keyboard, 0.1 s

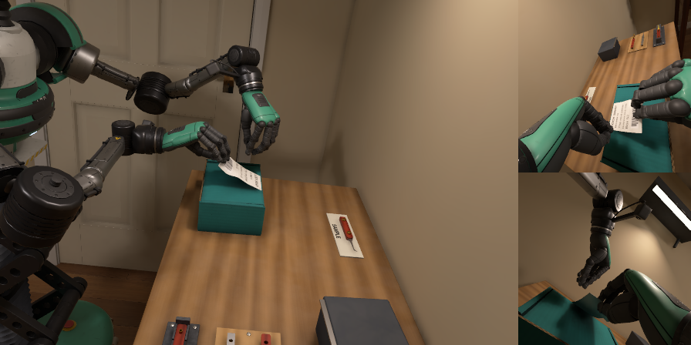R -35 397 895, 82 57 0, 57 -82 6, 0, tips 15 42 124, 21 53 125, 4 53 125, -12 49 120, -27 50 110. L 28 392 943, -8 100 -1, -65 -5 76, 0, tips 12 -41 122, 22 -48 125, 4 -50 125, -13 -51 122, -28 -53 110. Base. Camera 532, 5 43 90, 99 -12 0

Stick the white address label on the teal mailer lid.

R> a3 f7 L> a1 f2 s13
